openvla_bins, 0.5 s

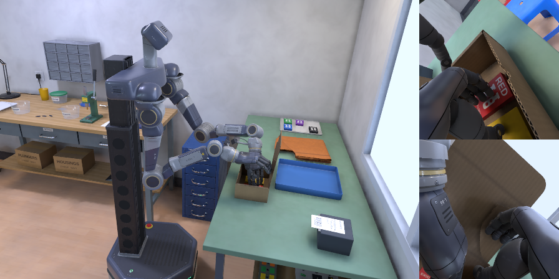R 230 146 1382, 54 80 27, 83 -45 -33, 52, tips 15 14 124, 21 82 125, 4 80 126, -12 81 122, -28 83 110. L 204 197 1487, 11 92 39, 20 -40 90, 46, tips 15 -16 124, 21 -78 126, 4 -78 125, -13 -78 122, -27 -80 109. Base. Camera 816, 3 -91 -41

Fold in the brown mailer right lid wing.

111 131 118 129 101 120 104 129 138 127 127 122 128 128 125 127 128 127 128 128 127 128 128 128 128 128 128 128 129 128 128 128 128 128 128 128 128 128 128 128 128 128 128 128 128 128 128
